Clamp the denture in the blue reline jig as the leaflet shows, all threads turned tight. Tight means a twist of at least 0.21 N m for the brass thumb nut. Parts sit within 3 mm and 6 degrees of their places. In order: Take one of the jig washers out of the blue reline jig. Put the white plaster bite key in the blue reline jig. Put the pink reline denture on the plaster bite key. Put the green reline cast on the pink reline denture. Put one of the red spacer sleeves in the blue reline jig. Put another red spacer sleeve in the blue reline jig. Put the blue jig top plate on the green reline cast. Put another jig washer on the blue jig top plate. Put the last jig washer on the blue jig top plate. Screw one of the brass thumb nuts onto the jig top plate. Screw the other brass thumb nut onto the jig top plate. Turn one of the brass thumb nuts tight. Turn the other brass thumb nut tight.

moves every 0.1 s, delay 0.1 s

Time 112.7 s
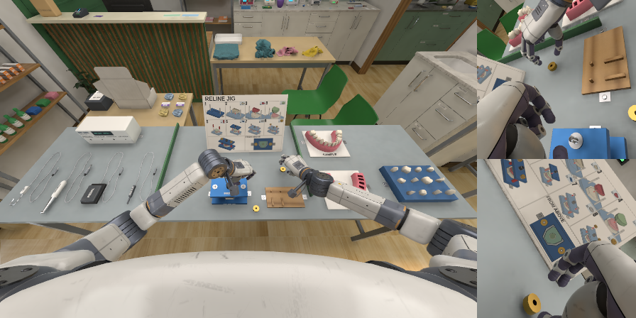C555 R560665355501589545450461578039t515520624i523573625m506574625r490540566l479539560e624598259 L506651328500600500413500450017t517476606i517431608m506456574r490459563l478461559e418624274 E500554

Lr500501501
Lr500501501l501500500
Lr500501501
hold
Lt501501501i500499502m500500501
Lt501506509i500492511m499499512
Lt501518517i501478517m498486535
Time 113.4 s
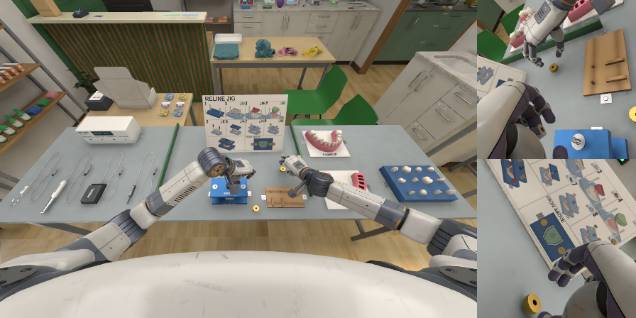C555 R560665355501589545450461578039t515520624i523573625m506574625r490540566l479539560e624598259 L506649328500600500413500450017t517476606i517430608m506456574r490460566l479461560e419623275 E500554

Lt500529515i503470513m499463546
Lt500528507i506475504m501443535
Lt498518500i506488499m502454515
Lt498508498m501473502
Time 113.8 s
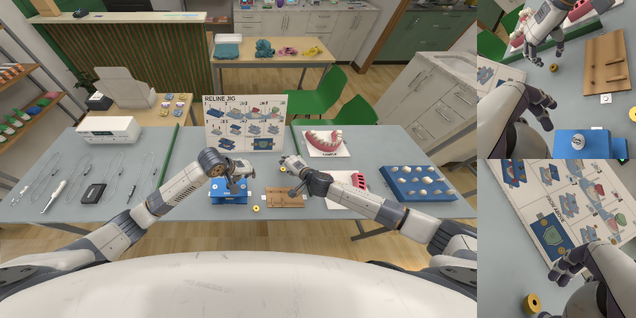C555 R560665355501589545450461578039t515520624i523573625m506574625r490540566l479539560e624598259 L506649328500600500413500450080t517505625i520398625m505421624r490460566l479461560e419623275 E500554

hold
hold
hold
L502501496502501499500t499483502i500512501m500511500
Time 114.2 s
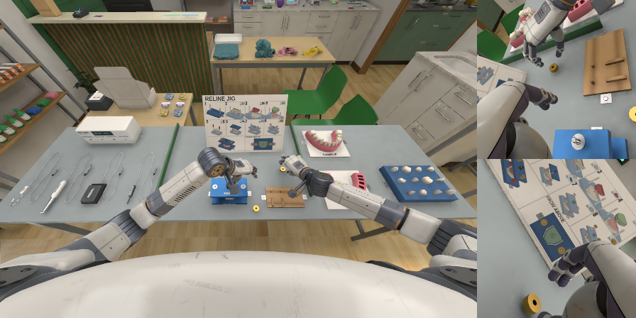C555 R560665355501589545450461578039t515520624i523573625m506574625r490540566l479539560e624598259 L506649328500600500413500450096t516512623i524395624m506394626r490460566l479461560e419623275 E500554

L505502491504503497500m500512500
L508504483508505494500t500486501i500512500m500511500
L510506476511507491500t500490500i500510500m500511500
L514509469513510489500t500490500i500511500m500511500
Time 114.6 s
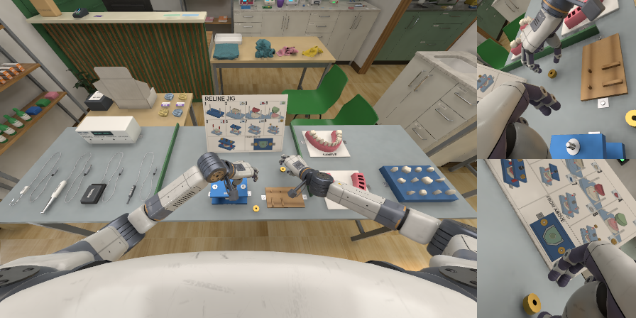C555 R560665355501589545450461578039t515520624i523573625m506574625r490540566l479539560e624598259 L508649325505600506412507454074t515496625i524408626m506406626r490460566l479461560e417625271 E500554

L516511465515511487500t500488500i500511500m500512500
L515512466515511487500t500490500i500511500m500512500
L513514470513509489500t500499500i500501500m500502500
L509521480509506492500t500494499i500503499m500504499r500499498l500500498
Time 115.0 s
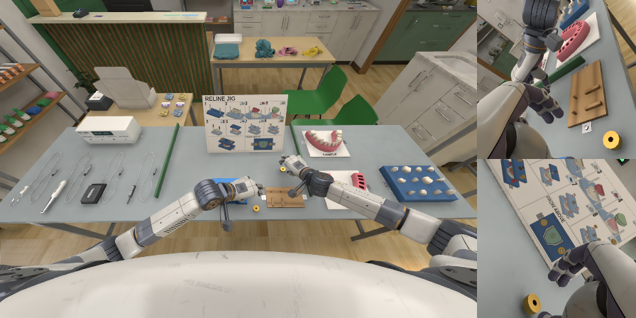C555 R560665355501589545450461578039t515520624i523573625m506574625r490540566l479539560e624598259 L515653312524594524409530471047t515483625i524422626m506421626r490460566l479461560e410627256 E500554

R500500501 L506527488506504495500t500500499m500502499r499500500l500501500
L502524495t500496499i500505499m500505499r500500499l500500499
L501516498t500500501i500502500m500503500r500500501l500500501
L500508500t500497500m500501500
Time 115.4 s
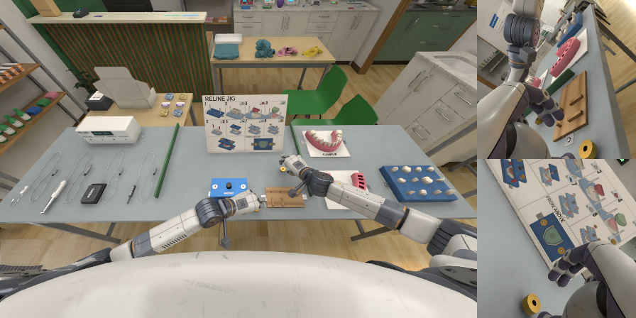C555 R560665355501589545450461578039t515520624i523573625m506574625r490540566l479539560e624598259 L518663306533589531410540481041t515481624i524425625m506424625r490460565l479461559e407627250 E500554

Lt500501500i500498501r500500501
Lt500501500i500500501m500500501
Li500501500
hold
hold
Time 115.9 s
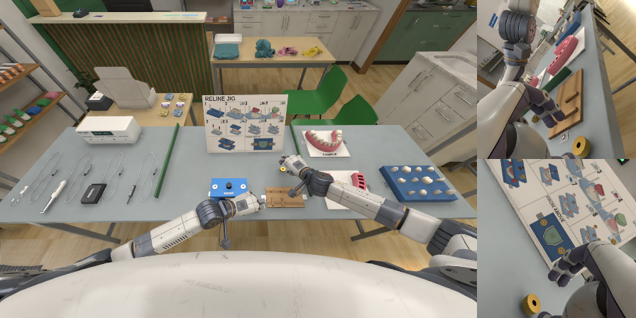C555 R560665355501589545450461578039t515520624i523573625m506574625r490540566l479539560e624598259 L518665306533589531410540480039t515481625i524426625m506426626r490460566l479461560e407627250 E500554

hold
L502502502497500503500
L503504503493500507500
L506508505488500512500
L507511507484501517500
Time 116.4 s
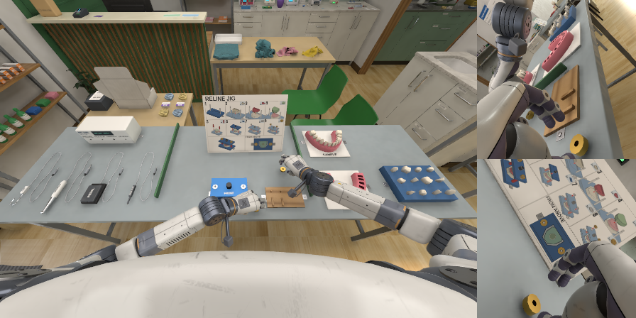C555 R560665355501589545450461578039t515520624i523573625m506574625r490540566l479539560e624598260 L519666306527593525408532478039t515481625i524426625m506426626r490460566l479461560e410628253 E500554

L508514507483500518500
L507515506484500517500t500494500i500504501m500506500
L504515504489500512500i500504501
L501513502495500506500t500495500i500505500m500506500
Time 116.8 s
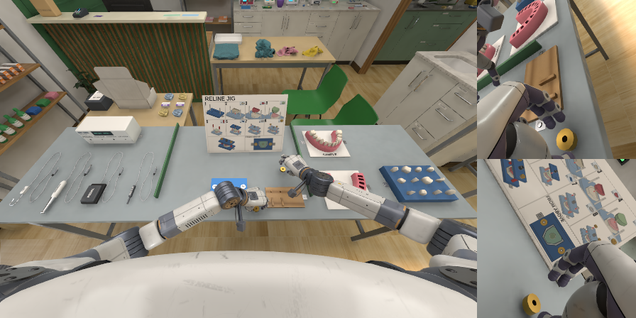C555 R560665355501589545450461578039t515520624i523573625m506574625r490540566l479539560e624598259 L521672308503600502403503474034t515478625i524428626m506429626r490460566l479461560e421629264 E500554

L500508499t500495500i500507500m500506500
Lt500495500i500507500m500506500
L500500500t500495500i500507500m500506500
Lt500499499i500503499m500502499
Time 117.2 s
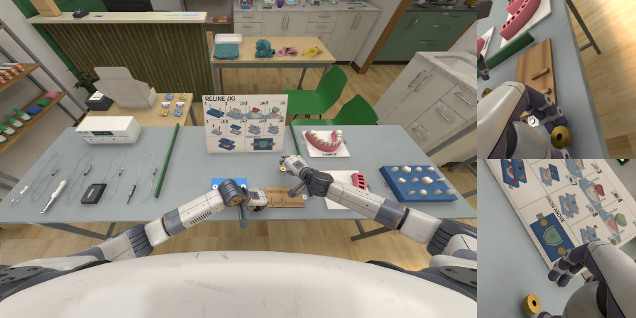C555 R560665355501589545450461578039t515520624i523573625m506574625r490540566l479539560e624598260 L521675308500600500403500474022t515473625i524435626m506436626r490460566l479461560e424629267 E500554

Lt501492498i499505498m500503498r500500499l500500499
Lt501485496i499507498m500506497r500500497l501500497
Lt502481494i499509497m500508496
L500500500m500507497r500500497l501499497
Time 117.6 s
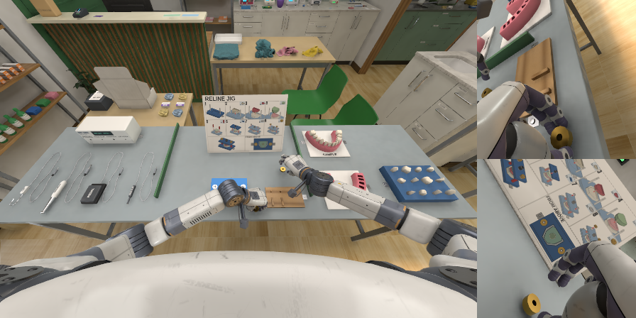C555 R560665355501589545450461578039t515520624i523573625m506574625r490540566l479539560e624598259 L521675308500600500403500474020t515472624i524437626m506437625r490460565l479461558e424629267 E500554

Lt502482495i498510497m500508497r500500497l501500497
L500495500t502483495r500500497l500500498
L500487500r500500497l500500498
L499476501
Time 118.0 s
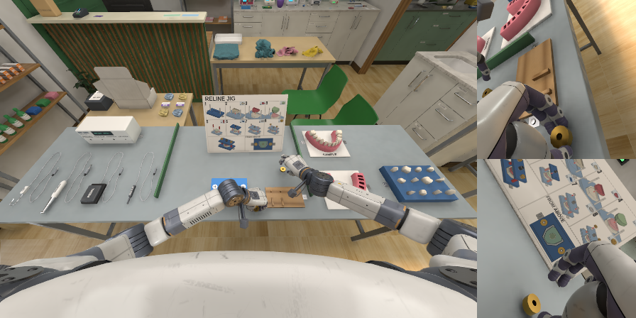C555 R560665355501589545450461578039t515520624i523573625m506574625r490540566l479539560e624598259 L521674308500600500403500474019t515471624i524436626m506437625r490460560l479461555e424629267 E500554

L497465502500499500500r500499497l500499498e499497506
L490459505500498500500e495496507
L480459509500496500500
L469464513500493500500r499499499l500499499
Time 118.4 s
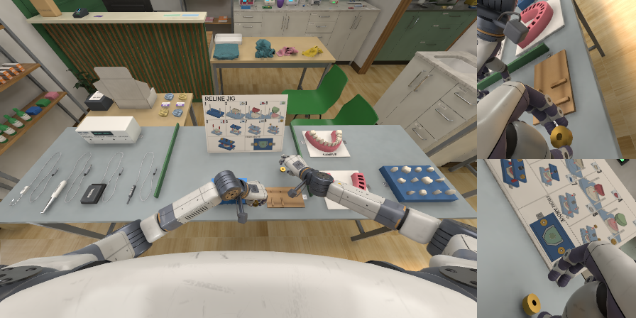C555 R560665355501589545450461578039t515520624i523573625m506574625r490540566l479539560e624598259 L518659310500600500404500472019t515471624i524436626m506437625r490459557l479460552e423627269 E500554

L460473516499491500500
L453482519499490501500
L450487521500489501500r500498499l500499499
L451489520500489500500
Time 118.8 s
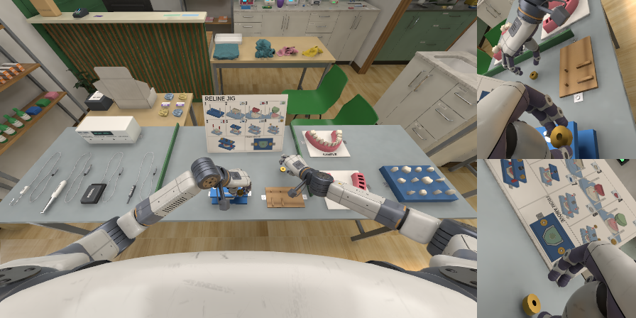C555 R560665355501589545450461578039t515520624i523573625m506574625r490540566l479539560e624598259 L501648317500600500409500460019t515471624i524436626m506437625r490458557l478459552e412623270 E500554

L451491520500489500500
L457496518500490500500
L464504515500492500500
L474510510500494500500
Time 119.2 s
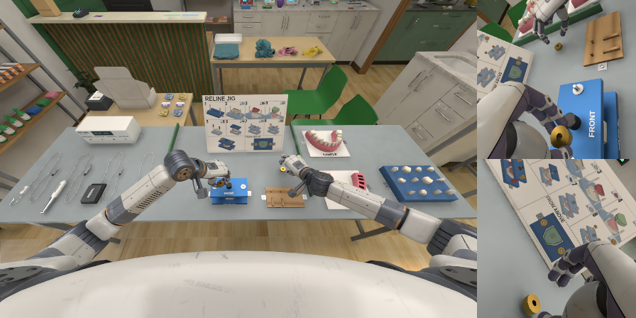C555 R560665355501589545450461578039t515520624i523573625m506574625r490540566l479539560e624598259 L481646325500600500416500446019t515471624i524436626m506437625r490457556l478458551e398617266 E500554

L487514505
L496513502
hold
hold
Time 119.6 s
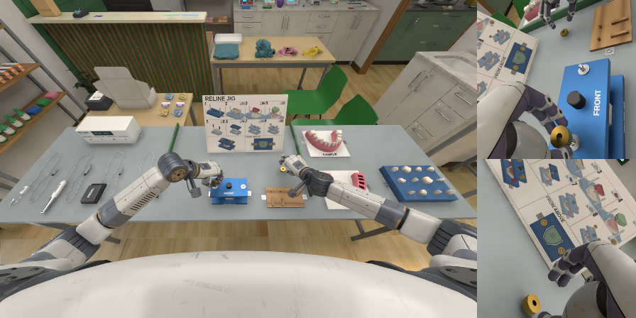C555 R560665355501589545450461578039t515520624i523573625m506574625r490540566l479539560e624598259 L476651327500600500418500443019t515471624i524436626m506437625r490457556l478458551e394616262 E500554

hold
R499502502496500500500 L500501499
R499504504490500500500 L499502499
R500508508483500500500 L499503499
